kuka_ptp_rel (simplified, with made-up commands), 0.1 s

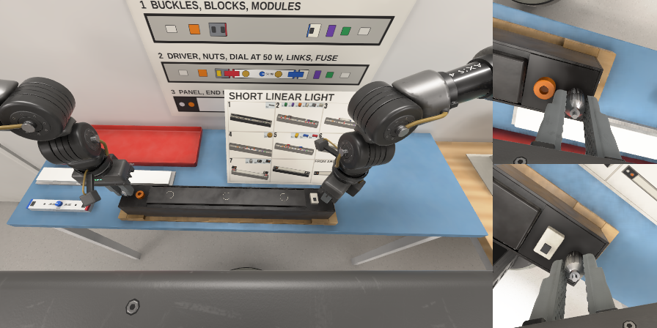R joints 99 31 -118 136 -68 -11 -35, 364 -222 967, 0 0 -100, 72 -69 0, 19. L joints 102 52 -122 132 -68 -9 167, 376 333 966, 0 -1 -100, -2 100 -1, 19. Torso joints 818. Base. Head 0 57. Camera 120 0 1501, 54 0 -84, 0 -100 0

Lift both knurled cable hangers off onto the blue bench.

R: PTP_REL {A1 0.71, A2 0.06, A3 0.32, A4 0.47, A5 -0.19, A6 0.73, A7 0.45}
R: GRIP(9.8)
L: PTP_REL {A1 0.50, A2 0.13, A3 0.16, A4 0.32, A5 -0.31, A6 0.45, A7 0.24}
L: GRIP(9.8)
